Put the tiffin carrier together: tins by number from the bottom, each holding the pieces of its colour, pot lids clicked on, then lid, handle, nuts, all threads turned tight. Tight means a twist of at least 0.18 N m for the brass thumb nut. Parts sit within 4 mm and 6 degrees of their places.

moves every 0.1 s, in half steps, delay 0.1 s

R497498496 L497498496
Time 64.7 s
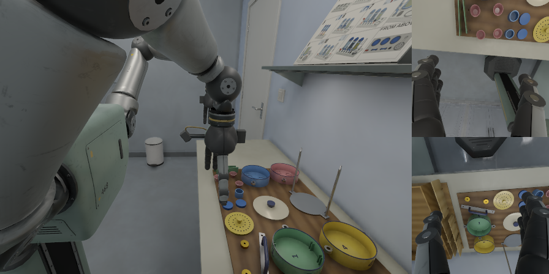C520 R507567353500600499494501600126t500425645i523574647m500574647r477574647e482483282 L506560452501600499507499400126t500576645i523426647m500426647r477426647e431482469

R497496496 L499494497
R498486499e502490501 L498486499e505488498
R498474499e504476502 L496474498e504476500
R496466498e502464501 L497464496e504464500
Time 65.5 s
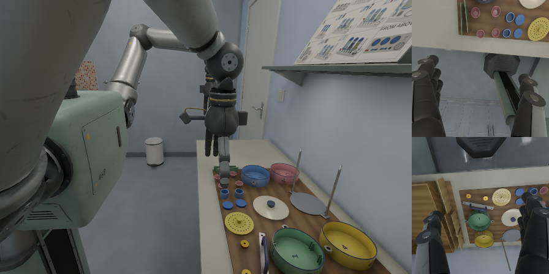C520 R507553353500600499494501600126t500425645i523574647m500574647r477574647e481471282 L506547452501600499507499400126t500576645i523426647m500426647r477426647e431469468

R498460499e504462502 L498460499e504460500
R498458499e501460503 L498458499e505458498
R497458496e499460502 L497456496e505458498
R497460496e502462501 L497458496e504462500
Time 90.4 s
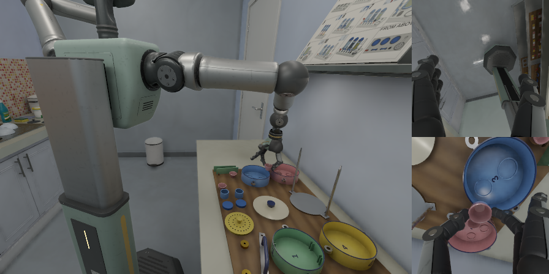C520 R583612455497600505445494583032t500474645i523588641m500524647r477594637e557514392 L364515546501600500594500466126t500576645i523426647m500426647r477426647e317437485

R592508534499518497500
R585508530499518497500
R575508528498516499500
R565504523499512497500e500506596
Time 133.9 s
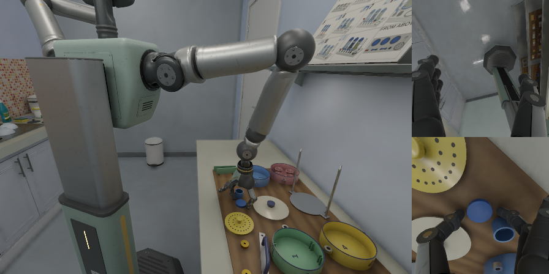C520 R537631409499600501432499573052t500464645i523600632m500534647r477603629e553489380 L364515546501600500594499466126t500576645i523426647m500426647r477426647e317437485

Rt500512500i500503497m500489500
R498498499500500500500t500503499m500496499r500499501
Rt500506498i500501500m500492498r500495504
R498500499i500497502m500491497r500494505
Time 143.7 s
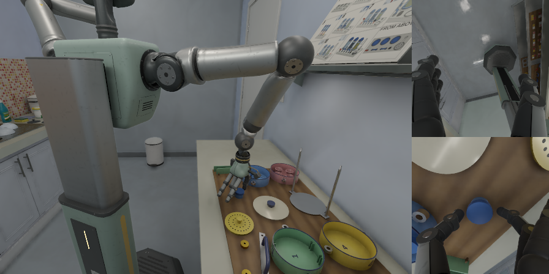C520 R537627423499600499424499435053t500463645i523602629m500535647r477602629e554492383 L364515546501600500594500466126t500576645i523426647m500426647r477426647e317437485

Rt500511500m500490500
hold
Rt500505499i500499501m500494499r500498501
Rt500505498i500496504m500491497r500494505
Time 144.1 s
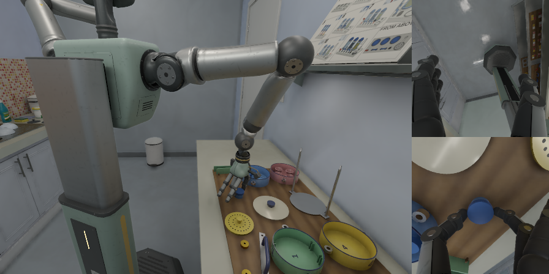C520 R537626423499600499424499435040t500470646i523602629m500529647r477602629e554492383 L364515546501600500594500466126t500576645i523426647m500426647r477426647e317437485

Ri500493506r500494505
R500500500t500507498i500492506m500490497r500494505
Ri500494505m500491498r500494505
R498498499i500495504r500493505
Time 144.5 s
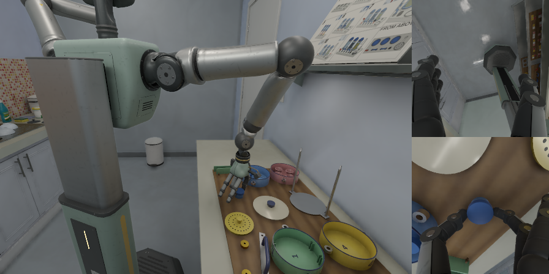C520 R537627423499600499424499435039t500470645i523595636m500527646r477596635e554492383 L364515546501600500594500466126t500576645i523426647m500426647r477426647e317437485

Ri500495504r500493504
Ri500498502r500494504
R498496499r500494503
R500478500500498500500r500494503
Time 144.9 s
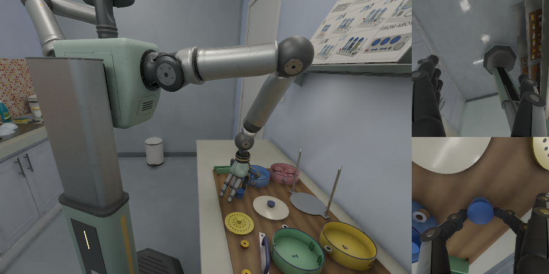C520 R537627423499600499424499435039t500470645i523591639m500527646r477588640e554492383 L364515546501600500594500466126t500576645i523426647m500426647r477426647e317437485

R505458504500496500500
R522444519500492500500
R542440536501484498500
R560448549501472498500
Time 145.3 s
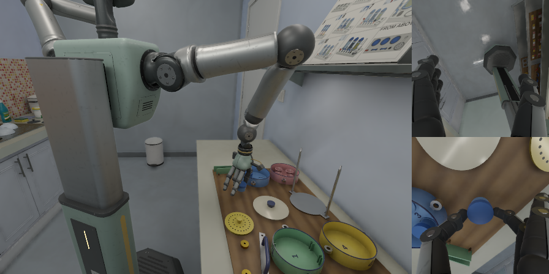C520 R541617426499600499427499431039t500470645i523590640m500527646r477583642e553486382 L364515546501600500594500466126t500576645i523426647m500426647r477426647e317437485

R569464558500464500500
R573480565498460499500
R575492565498456499500
R578500564500454500500
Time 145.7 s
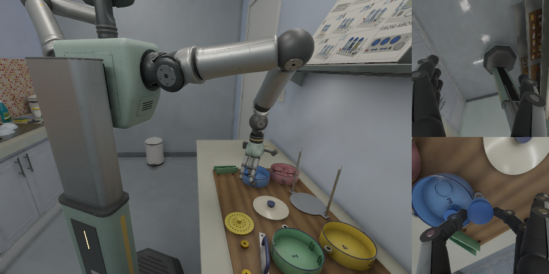C520 R559611442500600499454499411039t500470645i523590640m500527646r477583642e555492384 L364515546501600500594500466126t500576645i523426647m500426647r477426647e317437485

R569506558500458500500
R553508546501466498500
R535506533501476498500
R515502514499488497500
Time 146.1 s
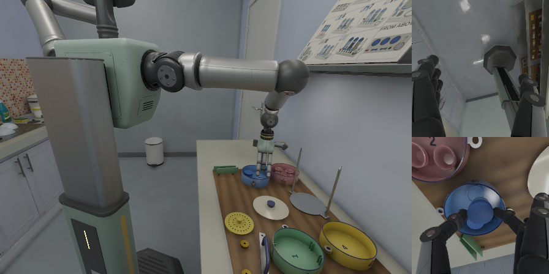C520 R571612452499600499478499403039t500470645i523590640m500527646r477583642e557508389 L364515546501600500594500466126t500576645i523426647m500426647r477426647e317437485

R503498504
hold
hold
hold
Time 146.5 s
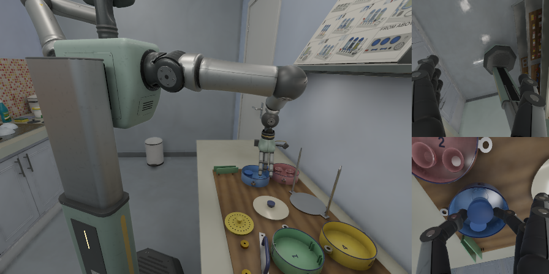C520 R571612453500600498479499402039t500470645i523590640m500527646r477583642e557510389 L364515546501600500594500466126t500576645i523426647m500426647r477426647e317437485

hold
R496520498
R496540500
R496548500
R498544499
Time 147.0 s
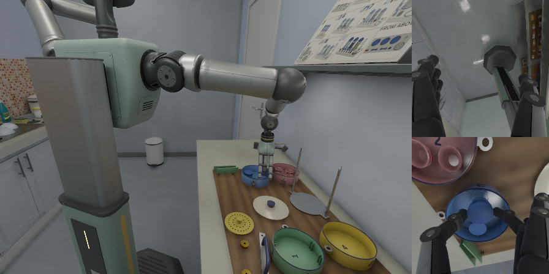C520 R571617453500600498479498402039t500470645i523590640m500527646r477583642e557513390 L364515546501600500594500466126t500576645i523426647m500426647r477426647e317437485

R498532499
R496520498
R496508498
hold
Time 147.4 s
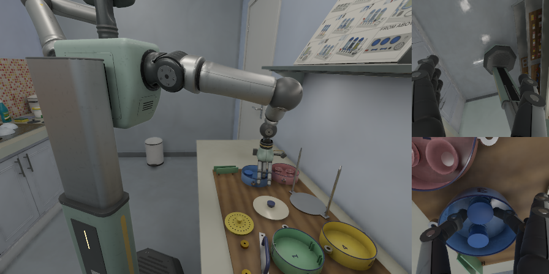C520 R571625453500600498479498402039t500470645i523590640m500527646r477583642e556518391 L364515546501600500594500466126t500576645i523426647m500426647r477426647e317437485

hold
hold
Rt500505499i500501499m500493499
R498496499t500502500m500498500
Rt500499500i500501500m500501500
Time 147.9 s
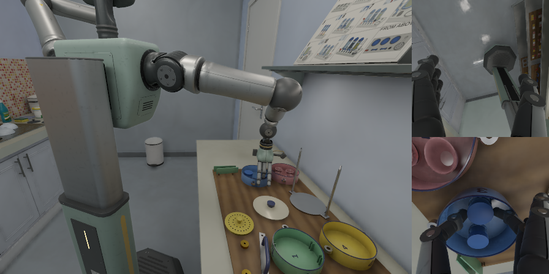C520 R571625453500600498479498402040t500470645i523588641m500528646r477583642e556518391 L364515546501600500594500466126t500576645i523426647m500426647r477426647e317437485

Ri500502499
Rt500499500
R499496497t500499500m500501500
R497480496t500498500m500502500
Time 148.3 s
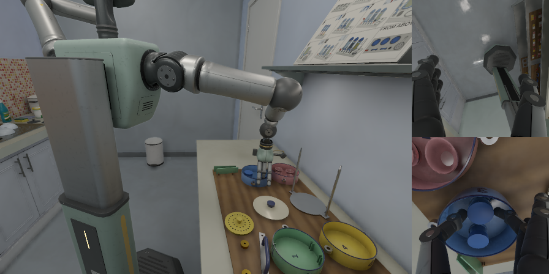C520 R571625453500600498479499402042t500469645i523590640m500529646r477583642e556518391 L364515546501600500594500466126t500576645i523426647m500426647r477426647e317437485

R497466496t500497500
R493462492t500498500i500501499r500502499
R486464482i500507495r500510494
R475472459500502500500i500508494r500515491
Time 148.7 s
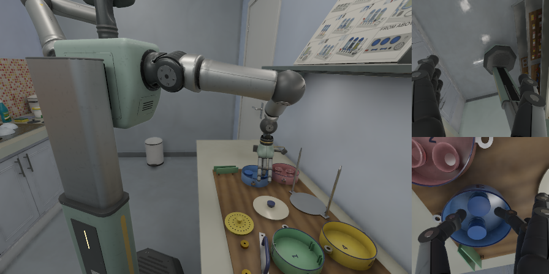C520 R570618451500600498479499402046t500467645i523591638m500531646r477585641e557510389 L364515546501600500594500466126t500576645i523426647m500426647r477426647e317437485

R462482437500506500500i500508493r500515490
R452490421500506500500i500506495r500510493
R447496416499506502500r500506495
R447500412499506502500
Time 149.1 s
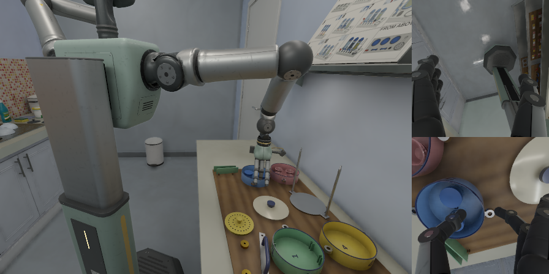C520 R561615435500600498475498403046t500467645i523598633m500531646r477601631e555490385 L364515546501600500594500466126t500576645i523426647m500426647r477426647e317437485

R449502413499506502500i500504496e482440487
R449502413499508502500r500502498
R449502413499508502500i500504497r500503497
R448502410497506501500i500502498
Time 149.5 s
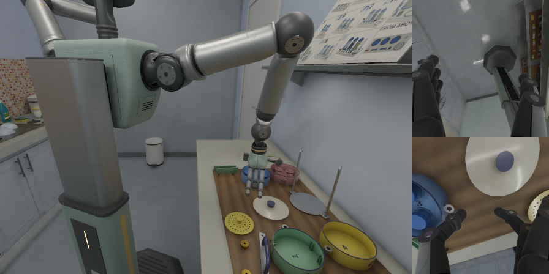C520 R550616416499600497469497405046t500467645i523599632m500531646r477600631e550477383 L364515546501600500594500466126t500576645i523426647m500426647r477426647e317437485

R449504413497506501500i500504496
R449504413499506502500i500502498r500504497
R451504414499506502500
R449504413498506499500r500502498
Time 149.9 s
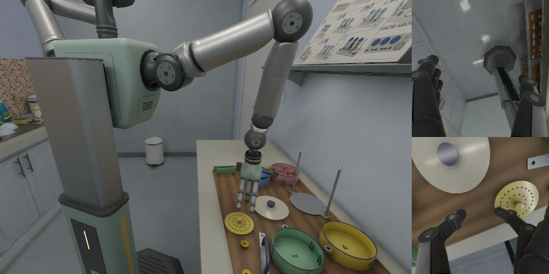C520 R541617399498600496466496406046t500467645i523602629m500531646r477602630e548472382 L364515546501600500594499466126t500576645i523426647m500426647r477426647e317437485

R451502418498506499500
R463502435500506500500
R475502455
R486500478
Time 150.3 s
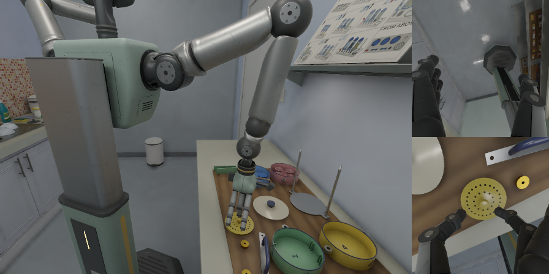C520 R532618383498600495461495408046t500467645i523603629m500531646r477603629e548471381 L363515546501600500594499466126t500576645i523426647m500426647r477426647e317437485

hold
hold
hold
R497520501500502500500t500502500m500499500
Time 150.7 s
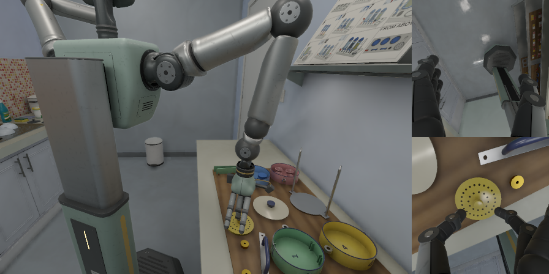C520 R531618382498600495462495408046t500467645i523603629m500531646r477603629e548471381 L364515546501600500594500466126t500576645i523426647m500426647r477426647e317437485

R496542503t500505500m500495500
R496544503
R500534500t500505500m500495500
R498520499t500503499i500499501r500499501
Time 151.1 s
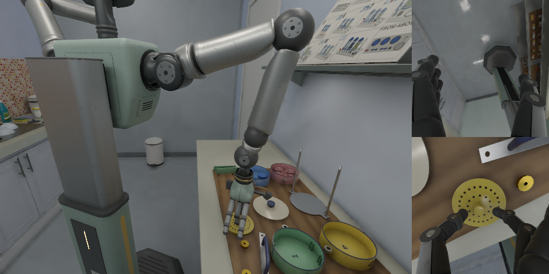C520 R531626382498600495461495408038t500471645i523603629m500527646r477603629e551480381 L364515546501600500594500466126t500576645i523426647m500426647r477426647e317437485

Rt500506498i500495505m500492498r500495504
R496498498t500501500i500500501m500499500r500500499
Rt500503500i500499501m500495499r500499501
Rt500499501i500502498m500503501r500503498
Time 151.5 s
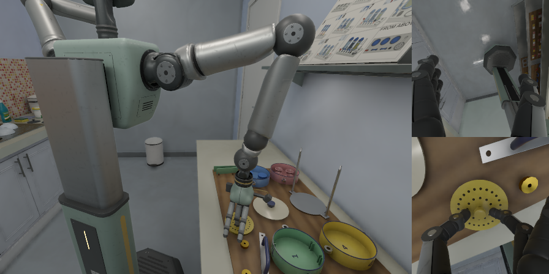C520 R530627382498600495461495408030t500474644i523601631m500522646r477600631e551481381 L364515546501600500594500466126t500576645i523426647m500426647r477426647e317437485

hold
Rt500502501m500499501
R498498499t500504500m500496500
Rt500505500
Rt500505500m500495500
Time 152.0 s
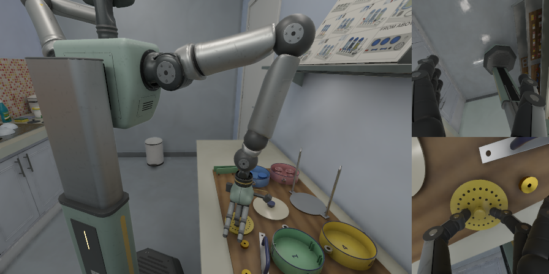C520 R530627382498600495461495408029t500476645i523600632m500522647r477603629e551481381 L364515546501600500594500466126t500576645i523426647m500426647r477426647e317437485

Rt500505500m500496500
Rt500505500m500496500
Rt500505500m500495500
Rt500503500
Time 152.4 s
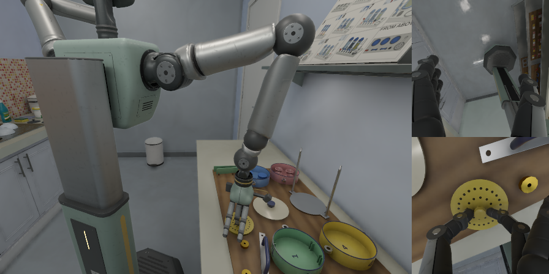C520 R530627382498600495461495408018t500481645i523600632m500517646r477603629e551481381 L364515546501600500594500466126t500576645i523426647m500426647r477426647e317437485

Rt500502499i500502498m500496499
Rt500504498i500499501m500494497r500497503
Ri500497502r500494505
Rt500506498i500496503m500493497r500493505
Rm500493498r500495504
Ri500494504r500494504
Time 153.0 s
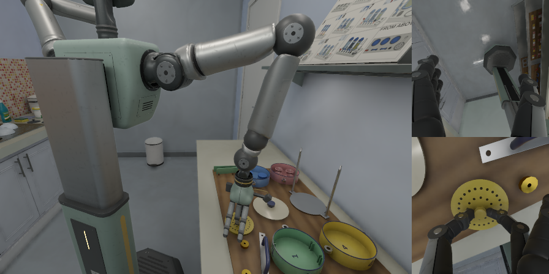C520 R530627382498600495461495408016t500482645i523596634m500516646r477596634e551481381 L364515546501600500594500466126t500576645i523426647m500426647r477426647e317437485

Ri500494504r500493504
Ri500494504m500492498r500494504
Ri500495503r500495503
R496498498
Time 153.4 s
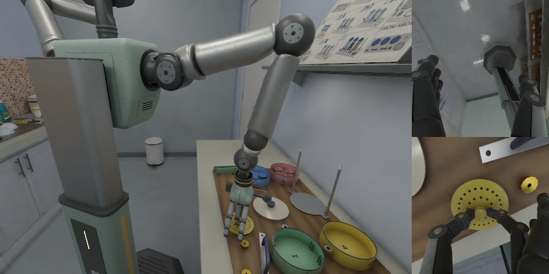C520 R530627382498600495461495408016t500483645i523590639m500516647r477590639e551481381 L364515546501600500594500466126t500576645i523426647m500426647r477426647e317437485

hold
hold
hold
R504478497
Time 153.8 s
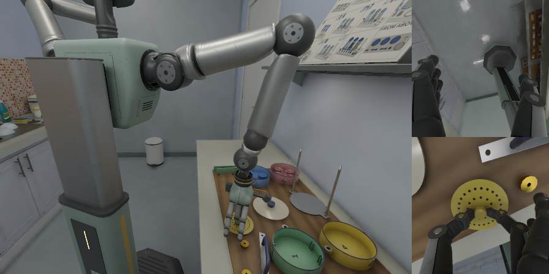C520 R530627382498600495461495408016t500483645i523588640m500516647r477587640e551481381 L364515546501600500594500466126t500576645i523426647m500426647r477426647e317437485

R511454496
R537442489500502500500
R562440481500504500500e470430501
R583448471500506500500e471440499
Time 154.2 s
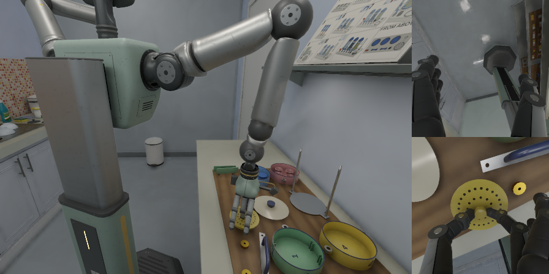C520 R538616380498600495459495409016t500483645i523588640m500516647r477587640e546468381 L363515546501600500594500466126t500576645i523426647m500426647r477426647e317437485

R592462462500510500500
R596478453500512500500
R592490449500512500500
R593498445500512500500
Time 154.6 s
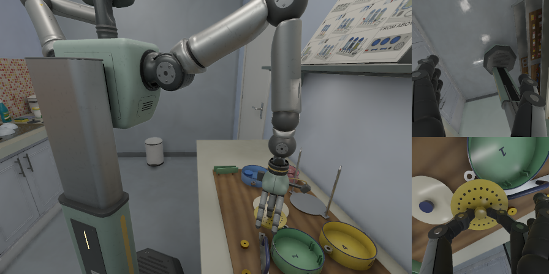C520 R559610371498600495452495413016t500483645i523588640m500516647r477587640e544464381 L364515546501600500594499466126t500576645i523426647m500426647r477426647e317437485

R592500443500512500500
R590500444500514500500
R591500442501514498500
R589502445501512498500
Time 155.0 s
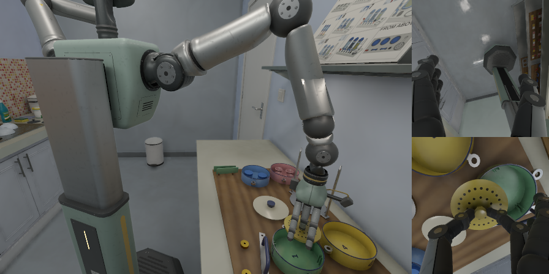C520 R577611361497600496444494417016t500483645i523588640m500516647r477587640e546469380 L364515546501600500594499466126t500576645i523426647m500426647r477426647e317437485

R592502444498512499500
R592500453498510499500
R593500465
R580500495501490498500
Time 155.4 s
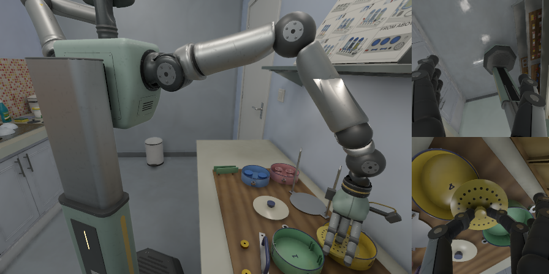C520 R598612350496600496438494422016t500483645i523588640m500516647r477587640e550481378 L364515546501600500594499466126t500576645i523426647m500426647r477426647e317437485

R565498523499476497500
R543502539499468497500
R521508539499468497500
R507506523501480498500
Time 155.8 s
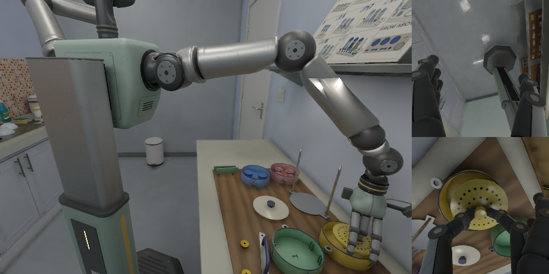C520 R611613356497600495453495412016t500483645i523588640m500516647r477587640e553489381 L364515546501600500594500466126t500576645i523426647m500426647r477426647e317437485

R499500506500494500500
hold
hold
R494518504
